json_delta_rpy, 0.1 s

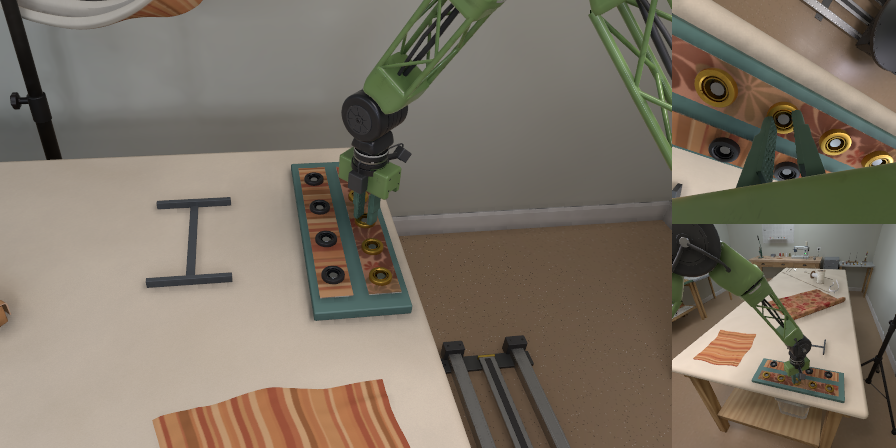R 792 -149 30, 0 0 -100, -98 20 0, 21. Base. Camera 419 741 784, 34 -70 -62, -88 -47 4

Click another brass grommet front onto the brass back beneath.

{"arm": {"position": {"x": 0.0, "y": 0.0, "z": 6.0}}}
